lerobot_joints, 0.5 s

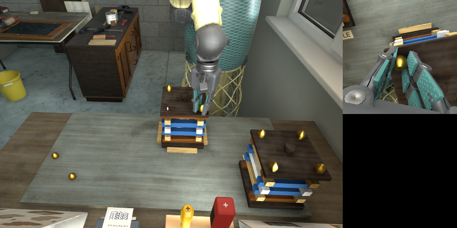R joints 150 -1 13 110 -8 -40 41, 687 -105 1046, 0 0 -100, -40 -92 0, 21. Torso joints 642. Base. Camera 1260 -151 1514, -74 -8 -67, -11 99 0
{"j1.pos": 149.7, "j2.pos": -1.2, "j3.pos": 12.6, "j4.pos": 110.2, "j5.pos": -8.0, "j6.pos": -40.1, "j7.pos": 41.2, "grip.pos": 18, "t1.pos": 641.7, "forward.pos": 0.0, "left.pos": 0.0, "turn_left.pos": 0.0}

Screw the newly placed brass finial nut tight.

{"j1.pos": 148.4, "j2.pos": 3.9, "j3.pos": 16.8, "j4.pos": 110.0, "j5.pos": -17.8, "j6.pos": -41.4, "j7.pos": 23.7, "grip.pos": 27, "t1.pos": 641.6, "forward.pos": 0.0, "left.pos": 0.0, "turn_left.pos": 0.0}
